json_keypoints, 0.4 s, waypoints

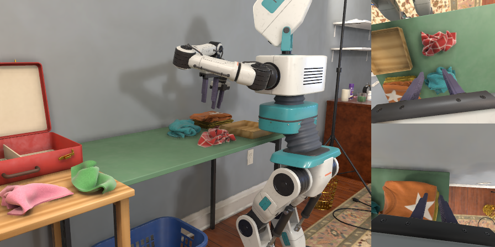R 647 -163 104, 23 0 -97, -8 -100 -2, 36. L 408 154 202, 14 0 -99, -1 100 0, 60. Base. Camera -746 1353 421, 73 -66 -20, -67 -74 0
{"right": {"points": [619.1, -162.5, 220.4, 649.0, -134.8, 104.1, 644.7, -190.3, 103.1]}, "left": {"points": [390.5, 154.0, 321.0, 407.2, 194.0, 202.1, 407.9, 113.5, 202.4]}, "base": [0.0, 0.0, 0.000]}

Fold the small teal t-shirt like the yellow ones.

{"right": {"points": [608.9, -149.8, 267.7, 634.2, -115.5, 150.4, 630.4, -184.1, 149.7]}, "left": {"points": [390.4, 154.0, 321.0, 407.1, 194.0, 202.1, 407.8, 113.5, 202.4]}, "base": [0.1, 0.0, 0.000]}
